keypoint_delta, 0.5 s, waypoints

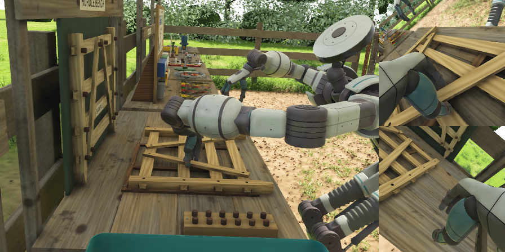R 268 429 1970, 1 100 0, -98 1 -19, 52, tips 21 22 153, 30 94 155, 5 94 155. L 36 542 1344, 1 100 2, -39 2 -92, 47, tips 22 -23 154, 30 -90 155, 6 -90 154. Base. Camera 588, 1 29 96, 100 -5 0

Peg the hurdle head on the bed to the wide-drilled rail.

R500500500495500499504500501t500500500i500500500m500500500 L500461500502500505498500497t500498500i500500500m500500500 B500500500
